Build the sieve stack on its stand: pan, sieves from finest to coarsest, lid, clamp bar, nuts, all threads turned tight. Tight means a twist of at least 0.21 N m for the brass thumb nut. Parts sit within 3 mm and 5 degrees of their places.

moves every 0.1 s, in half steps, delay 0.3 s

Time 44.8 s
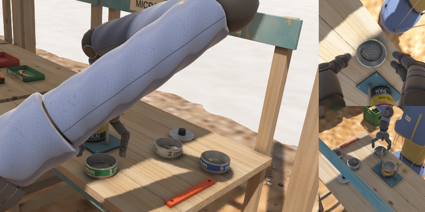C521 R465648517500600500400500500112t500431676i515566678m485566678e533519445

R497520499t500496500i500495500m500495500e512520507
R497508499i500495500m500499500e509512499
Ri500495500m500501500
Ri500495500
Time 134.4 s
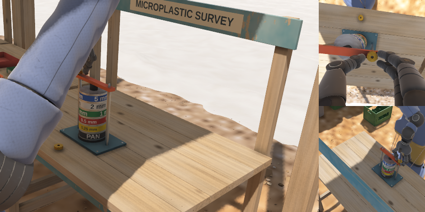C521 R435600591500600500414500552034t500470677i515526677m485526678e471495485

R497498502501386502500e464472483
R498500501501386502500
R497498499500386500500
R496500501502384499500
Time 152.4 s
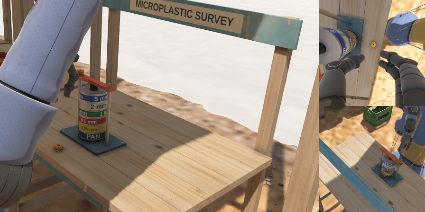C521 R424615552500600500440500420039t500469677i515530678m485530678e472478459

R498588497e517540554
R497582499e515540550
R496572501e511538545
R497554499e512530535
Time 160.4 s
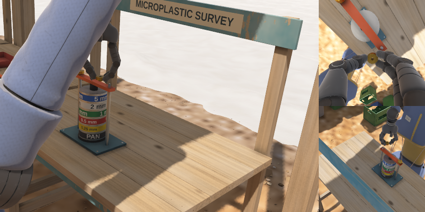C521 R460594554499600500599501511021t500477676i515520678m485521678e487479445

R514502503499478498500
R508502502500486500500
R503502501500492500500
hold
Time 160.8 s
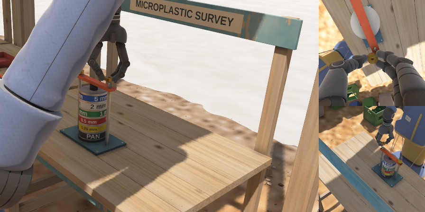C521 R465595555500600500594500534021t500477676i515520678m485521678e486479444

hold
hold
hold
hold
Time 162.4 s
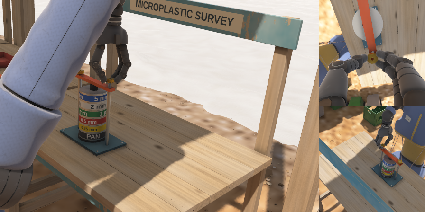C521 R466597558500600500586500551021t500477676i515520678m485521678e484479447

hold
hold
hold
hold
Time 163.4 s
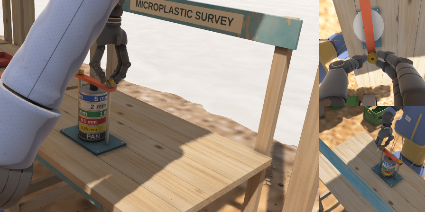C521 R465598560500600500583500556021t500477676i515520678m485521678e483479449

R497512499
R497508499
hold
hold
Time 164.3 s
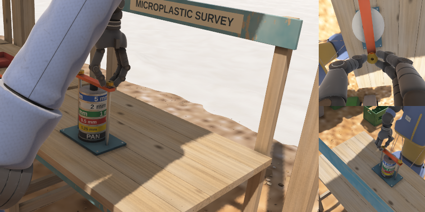C521 R465600560500600500589500545020t500476676i515519677m485520677e486482451

R498502504500606500500e539530515
R498502504500608500500
R498502504500610500500
R498502504500608500500
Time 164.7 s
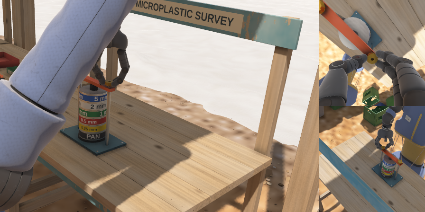C521 R465600560500600500599500486020t500477676i515519677m485520677e492486453

R498500504500608500500e534532515
R501500504500608500500
R501502504500606500500
R499502503500604500500e529530514
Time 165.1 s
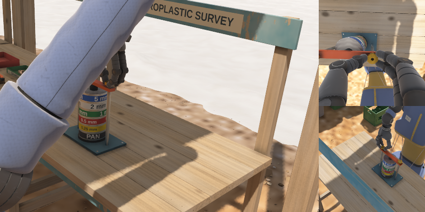C521 R465601560500600500553500415020t500477676i515520677m485521677e501493456

R499502503499604498500
R499500503499604498500
R499500503500604500500
R501502502502602499500e529530507
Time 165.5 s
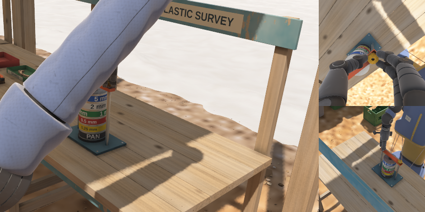C521 R466601561500600500491500400020t500478676i515521677m485522678e505497458

R501502502502604499500
R498500501500604500500t500507497i500489496m500488496e523526509
R499502503500602500500
R498502501500598500500e509510503
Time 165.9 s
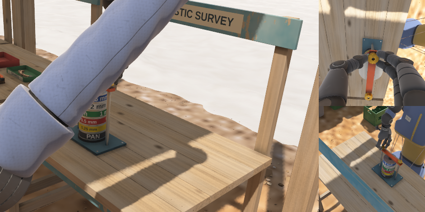C521 R466601560500600500420500440020t500479676i515522678m485523678e511504460

R499500503500594500500i500490497m500490498e498496494
R499500503499592498500
R499500503501592497500e512516504
R499500503502592499500e504500495
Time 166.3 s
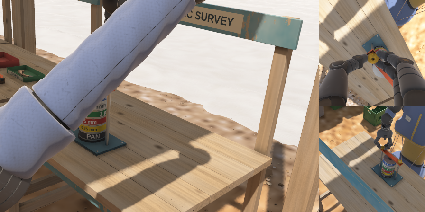C521 R466601560499600500400499499020t500478676i515521677m485521677e513506461

R498500501500596500500e499494491
R499500498500600500500
R498500501500600500500e518518505
R498500501500598500500e502498496
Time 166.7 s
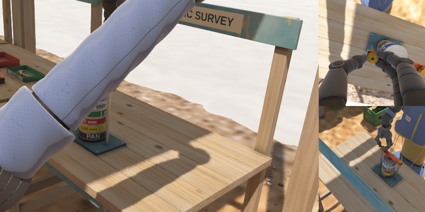C521 R466601560500600500426500567021t500477676i515521677m485520678e512505461

R497500499500594500500e496490493
R497500499500584500500t500511497m500494497e485480488
R497500499500572500500e474466483
R497500499502548499500e478472486
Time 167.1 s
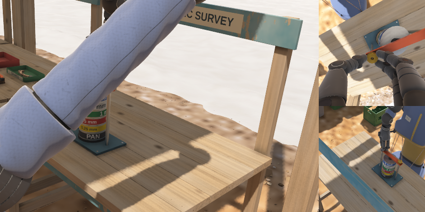C521 R465601560500600500487500599020t500476676i515520677m485519678e512505460

hold
R498500501500504500500
R498500501
hold
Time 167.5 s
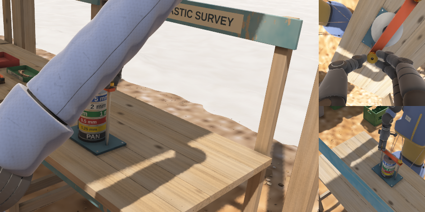C521 R465601559500600500528500596020t500476676i515520677m485520677e508499458

Rt500509498i500494498m500495499
Rt500503499i500498499m500498499
R498498501502498499500t500499500i500501500m500501500
R498496501502476499500t500498500i500502500m500502500
R498494501500448500500t500497500i500503500m500503500
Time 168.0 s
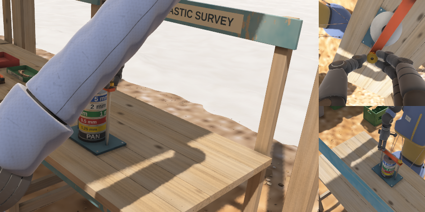C521 R465601559500600500529500596021t500476677i515520677m485520677e507499458

R497496499500422500500t500497500i500504500m500504500e483482492
R497498499500404500500
R497496499502396499500i500503500m500503500e475476488
R501498502502396499500i500502500m500503500
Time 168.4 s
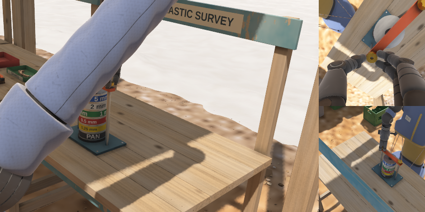C521 R466600560500600500505500600027t500472677i515523677m485522677e506498457

R500498500500396500500i500502501e474476491
R498498501500396500500m500502501
R497496502502396499500
R498498501500396500500i500501500e470478491
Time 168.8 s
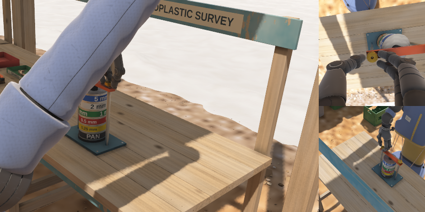C521 R466601560500600500429500571032t500471677i515526678m485526677e499491454

R498498501500396500500m500501500
R496498501502396499500
R496498501502394499500e464476493
R496500501500394500500
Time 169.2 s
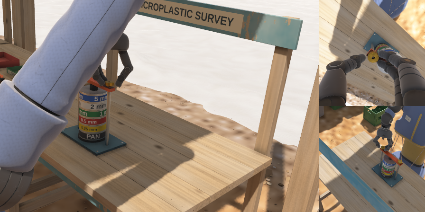C521 R466600560499600500401500512033t500471677i515527678m485527678e494487453

R496498501500394500500e459476496
R497500502500390500500
R496496501502390499500
R496498501502392499500e458480495
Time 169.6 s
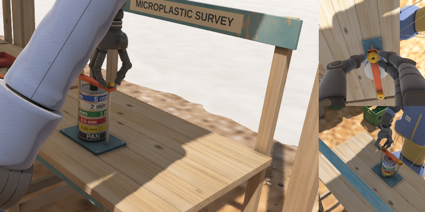C521 R466601561500600500426499432034t500471677i515528678m485528678e483480451

R494498499500392500500
R494498499500390500500
R496498501501390502500e456482499
R497498499501390502500
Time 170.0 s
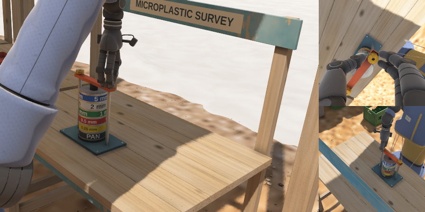C521 R465600561500600500496500400034t500471677i515528678m485528678e473475450

R496498498500390500500
R496500498502392499500
R496500498500392500500e452488504
R496498498500392500500
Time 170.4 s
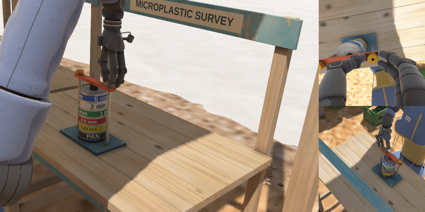C521 R465600561500600500561500421034t500471677i515528678m485528678e465472449

R496498498500396500500e473496503
R496498498501402502500t500505500i500496500m500496500e501502502
R499500498501412502500i500495500m500495500e529506500
R499500498500428500500t500506500i500495500m500495500e544510501
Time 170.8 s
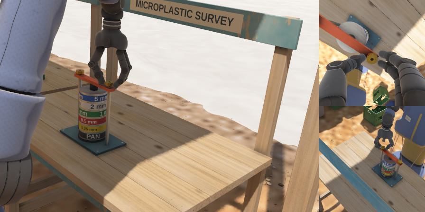C521 R465600560501600500600499497034t500471677i515528678m485528678e452468449

R497500499500458500500t500500499i500495500m500495500
R497498499t500500499i500495500m500495500
Ri500495500m500495500
Ri500495500m500499500
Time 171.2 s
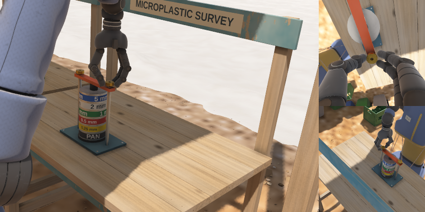C521 R465601560500600500590500544026t500474677i515523678m485523678e456469448

Ri500499500m500499500
Rt500505499i500497499m500496499
R497498499499504498500t500509497i500494497m500493497e518506505
R496498501500528500500e557518505
R497498502500558500500t500509498i500493498m500493498e594530507
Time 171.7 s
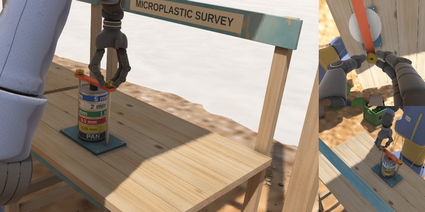C521 R465601560500600500589500546024t500473677i515519679m485521679e457469448

R498498501500586500500t500508498m500492498
R497498502499602498500t500510497i500493498m500491498
R496498501499608498500t500512496i500493497m500491497
R497498502500608500500i500492497m500490497
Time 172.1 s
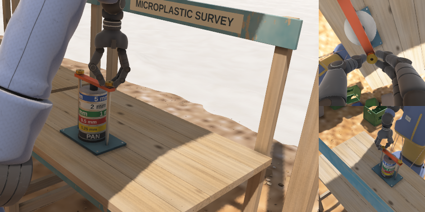C521 R465601560500600500598500520021t500475676i515518678m485520678e466472448

R497498502500608500500
R497498502500610500500m500489496
R498498504500610500500
R498498504500608500500e542530513
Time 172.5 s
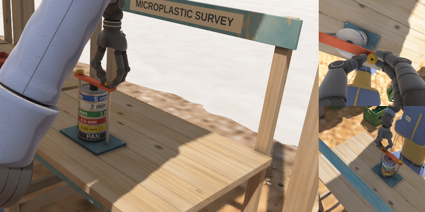C521 R465601560500600500584500446020t500476676i515518678m485520678e479477450

R498498504499608498500
R498496504499606498500
R498498504500604500500
R499498503502604499500e538530510
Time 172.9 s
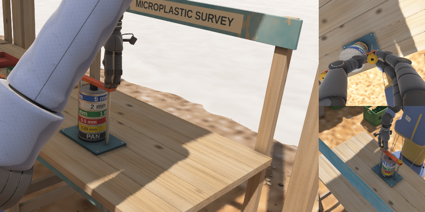C521 R466601560500600500511500401020t500477676i515518678m485521679e490484452

R498498501502606499500
R497496502500602500500
R498498504500594500500e529526512
R498496504500590500500t500508497i500489496m500487495e512510507
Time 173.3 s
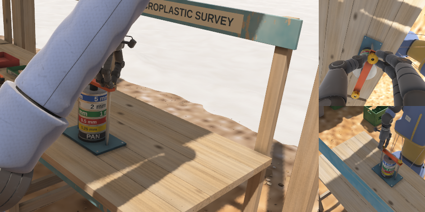C521 R466601560500600500448500415020t500477676i515519678m485521679e496489454

R498496504500596500500
R498498504500602500500e523522509
R498498504500604500500
R498496504501602497500
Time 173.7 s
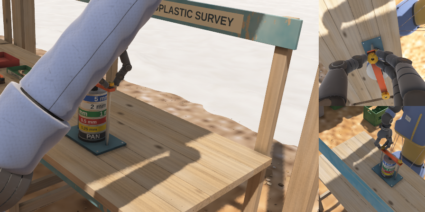C521 R466601560500600500403500477020t500477676i515519678m485521678e502494456

R499496503500602500500e527528511
R499496503500602500500
R499496503500602500500m500489497
R499496503501600497500e521524510
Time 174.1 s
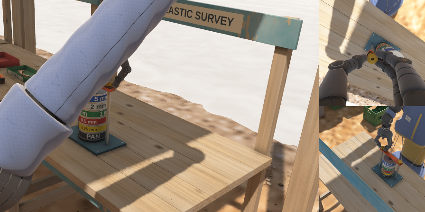C521 R465601559500600500409500540020t500476676i515519678m485520678e506498458

R499496503500598500500
R499496503500594500500e504504499
R499498503500584500500e479474487
R500496500501560497500e472464483
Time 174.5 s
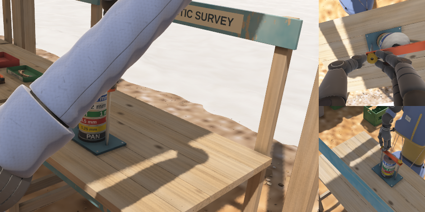C521 R465601560500600500467500595020t500475676i515518678m485519678e512504461

R500496500502528499500t500511496i500492497m500492497
R500498500500508500500
hold
R500496500
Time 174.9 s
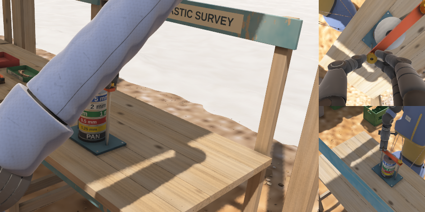C521 R465601560500600500510500600020t500475676i515517678m485519678e508500459

Rt500506498i500496498m500495498e497494495
R500494500t500501500i500499500m500499500e490488492
R500492500502484499500t500498500i500501500m500502500e486484490
R502492499502456499500t500497500i500503500m500503500e486482490
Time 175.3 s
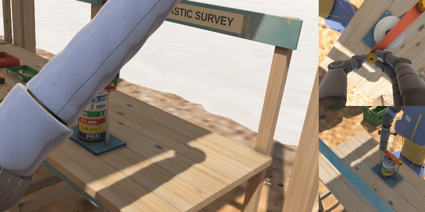C521 R465601560500600500511500599021t500475676i515518678m485519678e507499458

R500492500500428500500t500497500i500504500m500504500e483480490
R500496500500408500500t500496500i500507499m500507500e479480490
R498498501500396500500t500498500i500507499
R500498500502394499500t500501500e476478490
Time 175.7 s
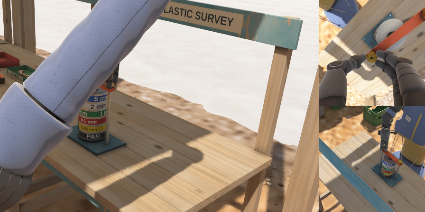C521 R466600560500600500491500600026t500472676i515521679m485521678e505496457

R498498501502396499500t500501500i500502500
R498498501500396500500t500501500e472476490
R498500501500394500500
R497498502500396500500e468476492
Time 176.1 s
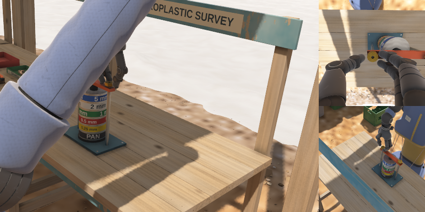C521 R466600560500600500427500568034t500470677i515528678m485527678e499491454

R497498502502396499500
R496496501502396499500e466476492
R497498499500394500500
R496498501500392500500e459478494
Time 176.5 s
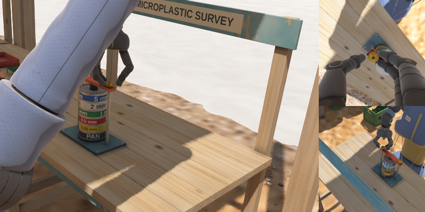C521 R466600560500600500400500490034t500471677i515528678m485527678e490484452

R496500501500390500500
R496498501500392500500
R496498501502392499500e459478496
R496498501502392499500
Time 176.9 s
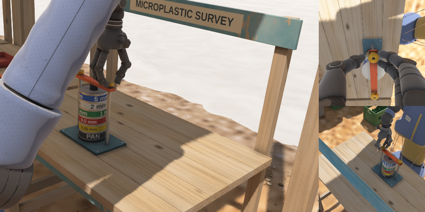C521 R466600561500600499437499422034t500471677i515528678m485527678e481479450

R494496499500390500500e453480495
R496498498500392500500
R497498499501392502500e456484499
R496500498501390502500
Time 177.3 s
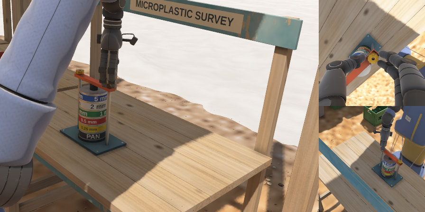C521 R466600561500600500500500400034t500471677i515528678m485527678e473475449

R494498499500388500500
R496500498500390500500
R496498498500388500500
R496500498500394500500e473496503
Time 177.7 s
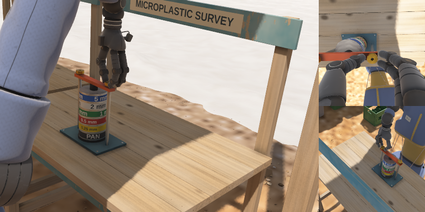C521 R465600560500600500571500430034t500471677i515528678m485527678e462471449

R496498498500398500500t500502500i500498500m500497500e494500502
R499500498501410502500t500505500i500495500m500494500e523506502
R499500498501422502500e542510501
R497500499500450500500t500505500i500495500m500494500e538510503
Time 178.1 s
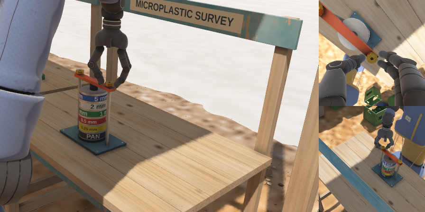C521 R465600560500600500599500510033t500471677i515528678m485527678e452468449

Rt500499500i500495500m500494500
R498498501500496500500t500499500i500495500m500494500
Ri500495500m500499499
Ri500495500
